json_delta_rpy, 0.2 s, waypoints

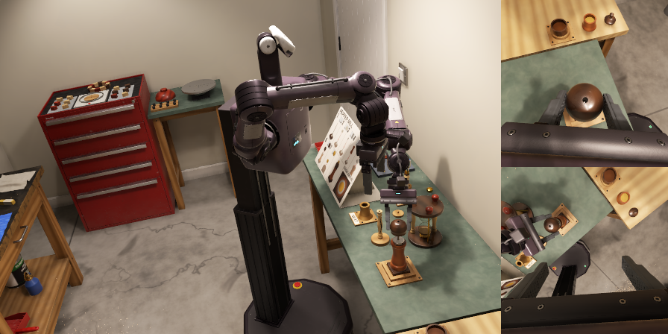R 475 -229 452, 0 0 -100, 0 -100 0, 110. L 511 -116 201, 15 -57 -81, -97 -26 0, 53. Base. Camera 831 -1342 1222, -49 71 -51, 86 48 -16

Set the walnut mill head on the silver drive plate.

{"right": {"position": {"x": 0.0, "y": -0.3, "z": -0.1}, "rotation": {"roll": 0.0, "pitch": -0.1, "yaw": 0.0}}, "left": {"position": {"x": 0.6, "y": -0.1, "z": -4.9}, "rotation": {"roll": -0.1, "pitch": -0.1, "yaw": -0.1}, "grip": 0.39}, "base": {"forward": -0.1, "left": -0.2, "turn_left": 0.0}}
